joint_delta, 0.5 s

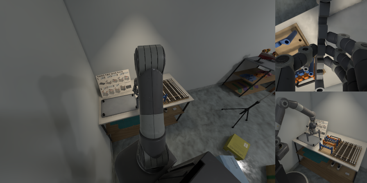R joints 24 26 -6 103 -8 59 -98, 542 -245 277, 4 4 -100, 66 75 6, 11, tips 0 -17 175, 30 17 178, 0 17 178, -30 16 178. Torso joints 775. Base. Head -32 45. Camera 8 113 926, 60 -38 -71, -53 -84 0

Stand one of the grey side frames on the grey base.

R486545565550506395408489t500513495i500494498m500492497r500493497
